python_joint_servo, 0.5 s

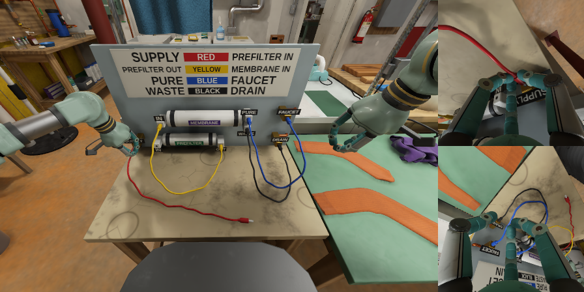R joints 99 66 -70 117 141 -121 -8, 443 -316 240, 27 14 -95, -22 97 9, 19, tips 0 -35 147, 7 4 147, -7 4 147. L joints 88 55 -87 89 113 -89 -38, 586 335 78, 25 -13 -96, 16 98 -9, 4, tips 0 21 145, 4 -1 146, -6 -2 147. Torso joints 284. Base. Head 0 41. Camera 109 0 527, 75 0 -66, 0 -100 0
right.servo_j([1.735, 1.157, -1.216, 2.042, 2.460, -2.106, -0.138])
right.gripper.move(0.019)
right.move_thumb(0.000, -0.035, 0.147)
right.move_index(0.007, 0.004, 0.147)
right.move_middle(-0.007, 0.004, 0.147)
left.servo_j([1.537, 0.954, -1.527, 1.551, 1.968, -1.545, -0.670])
left.gripper.move(0.004)
left.move_thumb(0.000, 0.021, 0.145)
left.move_index(0.004, -0.001, 0.146)
left.move_middle(-0.006, -0.002, 0.147)
torso.move(0.284)
base.move(0.000, 0.000, 0.000)
head.move(-0.001, 0.720)

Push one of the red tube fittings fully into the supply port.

right.servo_j([1.732, 1.154, -1.216, 2.036, 2.458, -2.106, -0.141])
right.gripper.move(0.018)
right.move_middle(-0.006, 0.004, 0.147)
left.servo_j([1.534, 0.920, -1.520, 1.485, 1.973, -1.547, -0.701])
left.gripper.move(0.057)
left.move_thumb(0.000, -0.018, 0.115)
left.move_index(-0.039, 0.023, 0.085)
left.move_middle(0.040, 0.023, 0.083)
head.move(0.000, 0.720)
